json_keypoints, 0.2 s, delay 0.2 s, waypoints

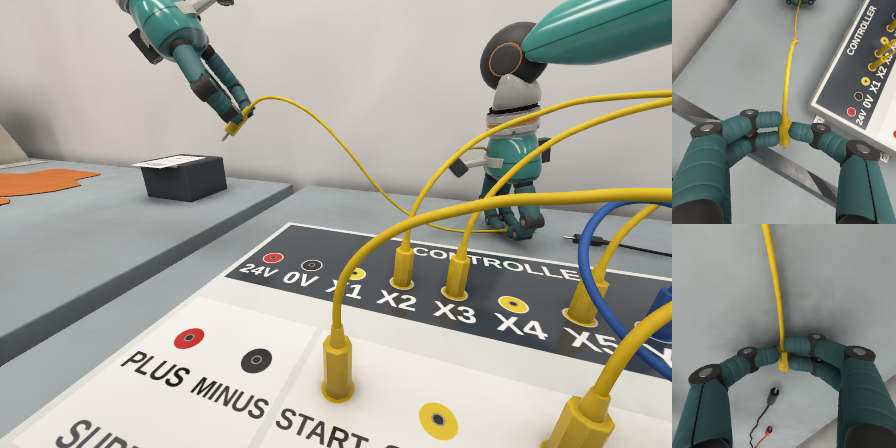R 581 -260 804, -1 -20 -98, 100 -5 0, 5, tips 0 -13 130, 12 8 130, -12 12 131. L 570 117 963, 6 -54 -84, -99 -12 1, 6, tips 0 13 129, 12 -10 131, -12 -11 131. Base. Head 0 23. Camera 193 0 985, 92 0 -39, 0 -100 0
{"right": {"points": [581.9, -235.0, 921.9, 568.1, -259.0, 804.5, 593.5, -260.2, 804.5], "thumb": [0.0, -12.8, 129.6], "index": [11.5, 7.8, 129.5], "middle": [-11.5, 11.7, 130.7]}, "left": {"points": [562.6, 181.8, 1063.4, 556.9, 115.2, 962.8, 583.2, 118.5, 962.7], "thumb": [0.0, 13.1, 129.3], "index": [11.5, -9.8, 130.8], "middle": [-11.5, -11.3, 130.5]}, "base": [0.0, 0.0, 0.000], "head": [0.001, 0.401]}

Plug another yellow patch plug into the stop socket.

{"right": {"points": [582.2, -226.2, 971.1, 571.7, -249.6, 853.5, 591.7, -250.3, 853.5], "thumb": [0.0, 6.2, 115.5], "index": [11.5, -5.6, 121.1], "middle": [-11.5, -5.9, 120.5]}, "left": {"points": [577.2, 192.1, 1062.0, 577.5, 124.9, 962.1, 597.3, 128.2, 961.9], "thumb": [0.0, -4.0, 118.0], "index": [11.5, 4.9, 121.2], "middle": [-11.5, 5.6, 119.6]}, "base": [0.0, -0.2, 0.000]}
